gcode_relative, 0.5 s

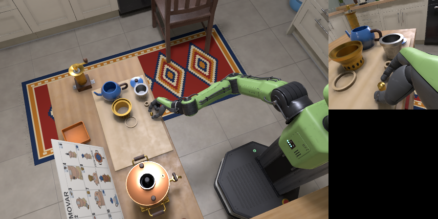R 530 -465 24, 70 2 -71, 3 -100 0, 14, tips 16 26 124, 15 67 126, 6 43 74, -10 40 66. Camera 694 112 1249, -17 -42 -89, -92 39 -1

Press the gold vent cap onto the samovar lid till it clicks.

G91 G1 X0.0 Y0.0 Z0.0 A0.0 B0.0 C0.0 S0.0
M100 (thumb) 0.7 6.9 0.2
M100 (index) 1.3 -9.7 0.4
